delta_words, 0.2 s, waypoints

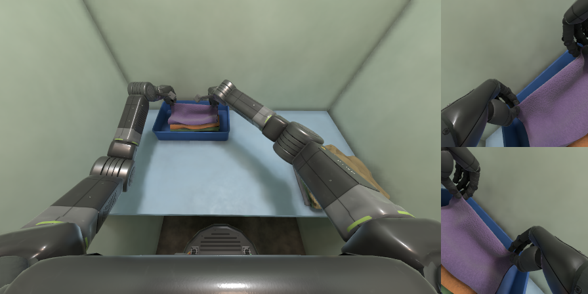R -38 480 623, -7 97 25, -27 -26 93, 0, tips 13 43 123, 23 58 126, 4 59 126, -13 50 122, -28 53 109. L -244 476 628, 5 97 25, -18 26 -95, 0, tips 16 -45 122, 20 -59 125, 4 -59 126, -12 -53 122, -27 -55 109. Base. Head 0 52. Camera 593, 0 81 59, 100 0 0

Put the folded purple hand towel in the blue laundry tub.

R right 1 down 14 away 10 tipaway 0 open 1t506529485i497480491m500488494r500500500l500500500 L down 16 away 10 tipaway 1t503476488i500518493m501510496r500500500l500500500 B500500500
